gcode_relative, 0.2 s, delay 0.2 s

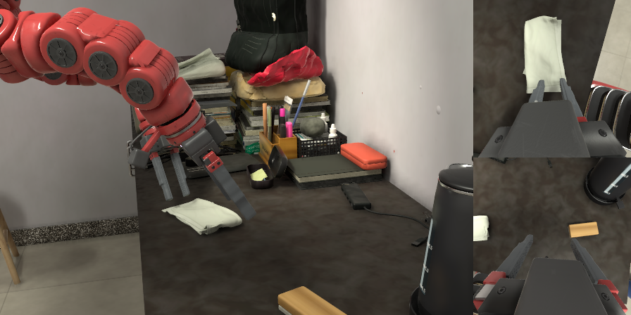R 557 -438 156, 50 7 -86, 14 -99 0, 79. L 490 -39 39, 19 -46 -87, -92 -39 0, 31. Camera 415 -1273 474, 16 95 -28, 98 -18 -5

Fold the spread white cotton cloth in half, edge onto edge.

T1 G91 G1 X0.1 Y0.0 Z0.0
T2 G91 G1 X0.6 Y0.8 Z-4.4 A0.0 B0.0 C-0.3 S31.4
